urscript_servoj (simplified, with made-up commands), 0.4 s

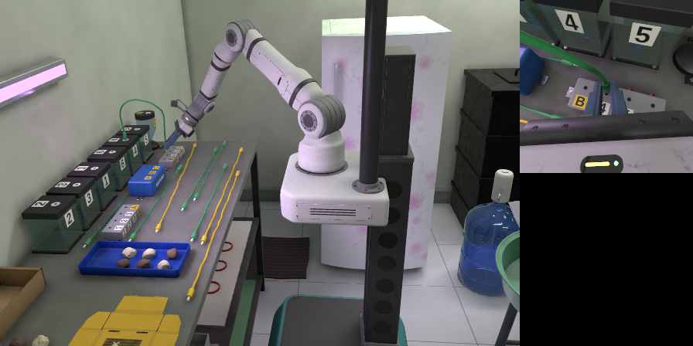R joints 38 53 90 78 40 -125, 681 -308 876, 68 27 -69, 37 -93 1, 11. Torso joints 518. Base. Camera 7 1367 1518, 17 -90 -41, -99 -16 -5
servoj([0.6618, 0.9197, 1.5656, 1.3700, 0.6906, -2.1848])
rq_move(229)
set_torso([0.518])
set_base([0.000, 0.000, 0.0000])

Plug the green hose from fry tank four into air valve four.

servoj([0.6612, 0.9430, 1.5613, 1.3928, 0.6935, -2.2078])
rq_move(254)
set_base([0.000, 0.000, 0.0001])
